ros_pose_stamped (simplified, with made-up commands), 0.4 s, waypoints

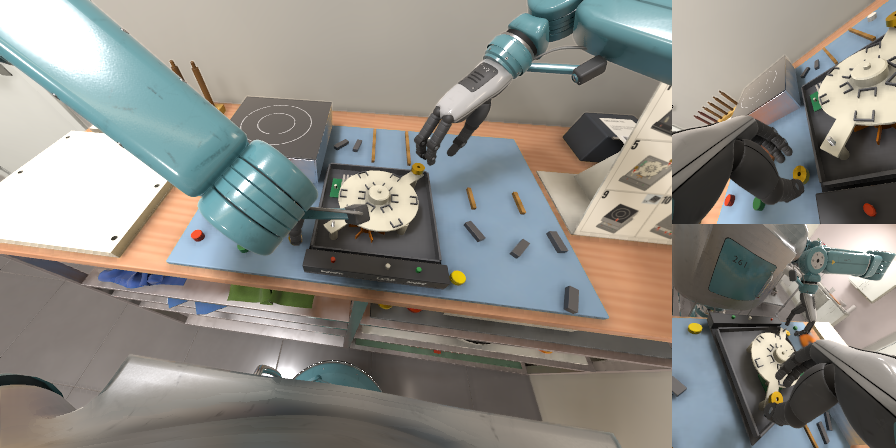R 536 -138 126, -1 0 -100, -47 89 0, 35, tips 15 22 125, 24 72 125, 6 72 125. L 380 114 61, 0 0 -100, -91 -42 0, 35, tips 15 -22 125, 24 -72 125, 7 -72 125. Base. Camera 169 10 390, 57 7 -82, 13 -99 0
right_pose: {position: {x: 0.5364, y: -0.1381, z: 0.1262}, orientation: {x: 0.239, y: -0.971, z: -0.001, w: 0.003}}
right_gripper: {position: 0.0349}
right_thumb: {thumb_x: 0.0150, thumb_y: 0.0218, thumb_z: 0.1246}
right_index: {index_x: 0.0240, index_y: 0.0719, index_z: 0.1254}
right_middle: {middle_x: 0.0061, middle_y: 0.0717, middle_z: 0.1250}
left_pose: {position: {x: 0.3797, y: 0.1137, z: 0.0606}, orientation: {x: -0.842, y: 0.540, z: 0.000, w: 0.002}}
left_gripper: {position: 0.0354}
left_thumb: {thumb_x: 0.0148, thumb_y: -0.0215, thumb_z: 0.1245}
left_index: {index_x: 0.0238, index_y: -0.0720, index_z: 0.1253}
left_middle: {middle_x: 0.0066, middle_y: -0.0719, middle_z: 0.1253}
base: {forward: 0.0000, left: 0.0000, turn_left: 0.000}

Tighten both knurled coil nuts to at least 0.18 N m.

right_pose: {position: {x: 0.5477, y: -0.1124, z: 0.1035}, orientation: {x: 0.353, y: -0.936, z: -0.002, w: -0.001}}
right_gripper: {position: 0.0345}
right_thumb: {thumb_x: 0.0152, thumb_y: 0.0213, thumb_z: 0.1241}
right_index: {index_x: 0.0240, index_y: 0.0715, index_z: 0.1255}
right_middle: {middle_x: 0.0061, middle_y: 0.0711, middle_z: 0.1246}
left_pose: {position: {x: 0.3794, y: 0.1145, z: 0.0575}, orientation: {x: -0.833, y: 0.553, z: 0.000, w: 0.001}}
left_gripper: {position: 0.0351}
left_thumb: {thumb_x: 0.0149, thumb_y: -0.0214, thumb_z: 0.1245}
left_index: {index_x: 0.0236, index_y: -0.0723, index_z: 0.1253}
left_middle: {middle_x: 0.0066, middle_y: -0.0720, middle_z: 0.1253}
base: {forward: 0.0000, left: 0.0001, turn_left: 0.000}
